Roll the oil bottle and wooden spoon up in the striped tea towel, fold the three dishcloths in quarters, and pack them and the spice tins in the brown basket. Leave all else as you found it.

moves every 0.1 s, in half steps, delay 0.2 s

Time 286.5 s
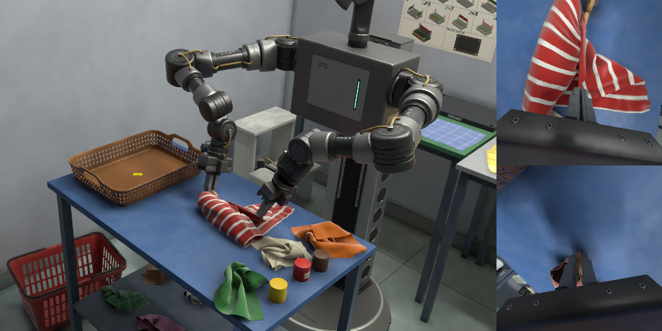C528 R483734635486592464570535562010e453651702 L524728603462590518568514572002e597644555

R491500509e496498512
R492498507e496502512
R492498507e497500510
R491500509e497496510
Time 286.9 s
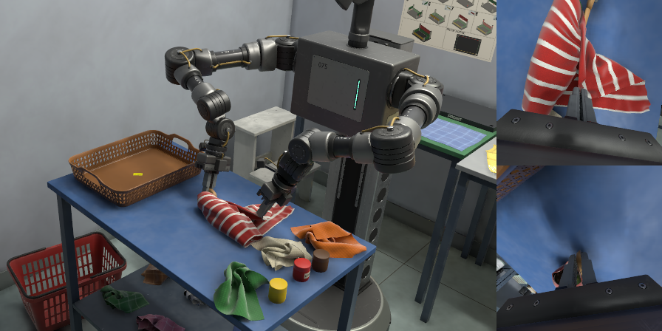C528 R482734636486592464570535562010e452650704 L524728603461590519568514572002e597644555

R493500510
R494498506
hold
hold
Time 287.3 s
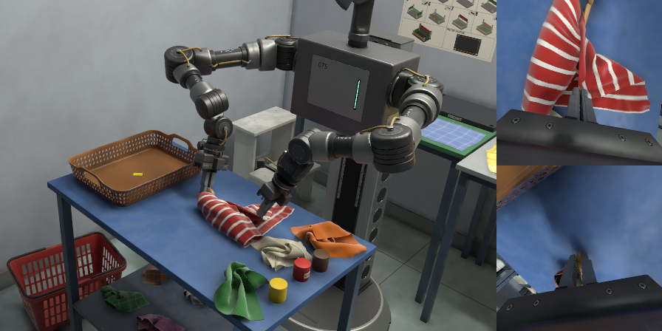C528 R480733638486592464570535562010e452649706 L524728603462590519568514572002e597644555

hold
R499500502
R498500504
R494500506
R494498508
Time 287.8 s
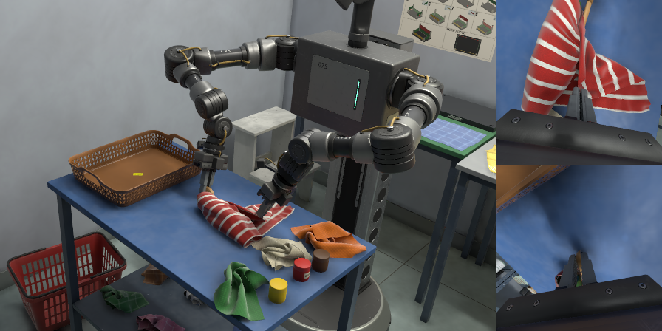C528 R480733638486592465570535562010e452649707 L524728603462591518568514572002e597644555

R492498507
R492498507
R492500507
R494500508
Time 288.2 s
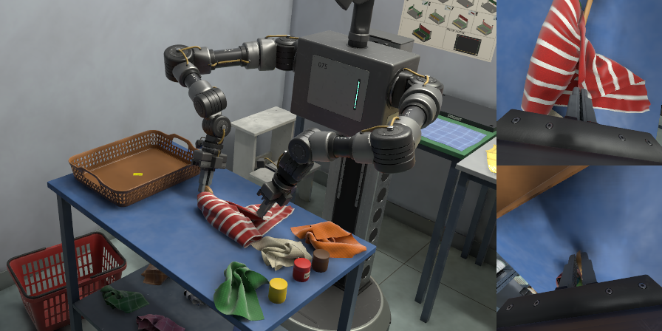C528 R479733639486592464570535562010e451649709 L524728603462590518568514572002e597644555

R493498510
R491498509
R492498507
R492498507
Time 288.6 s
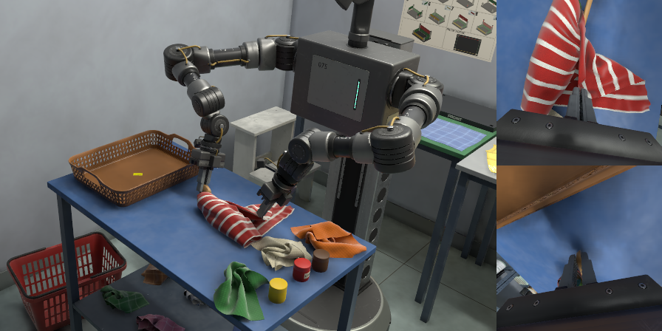C528 R477733641486592464570535562010e451649711 L524728603462590518568514572002e597644555

R491498509
R491498509
R492500507
R495500504
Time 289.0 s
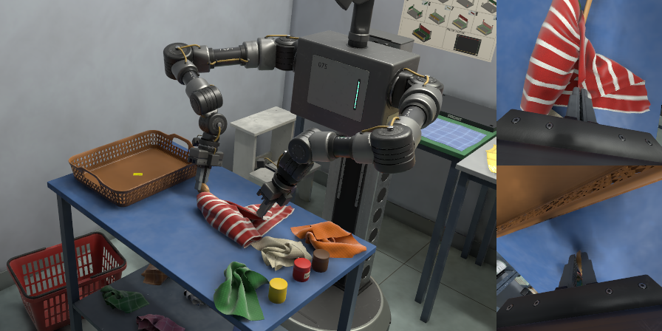C528 R476733642486592464570535562010e450649714 L524728603462590519568514572002e597644555

hold
R499500502
hold
hold
